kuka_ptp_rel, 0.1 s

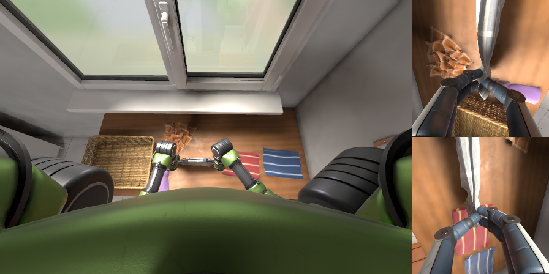R joints -36 -19 108 13 -106 38, 289 -72 170, 32 0 -95, 95 0 32, 0, tips 0 -8 145, 12 3 146, -12 3 147. L joints -12 -25 110 5 -106 13, 287 175 157, 30 0 -95, -95 0 -30, 0, tips 0 7 145, 12 -4 147, -12 -5 146. Torso joints 824. Base. Head 0 69. Camera 87 0 1054, 36 0 -93, 0 -100 0

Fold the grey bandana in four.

R: PTP_REL {A1 -0.56, A2 -0.24, A3 -0.83, A4 0.48, A5 0.72, A6 0.39}
L: PTP_REL {A1 -0.21, A2 -0.34, A3 -0.62, A4 0.17, A5 0.52, A6 0.16}
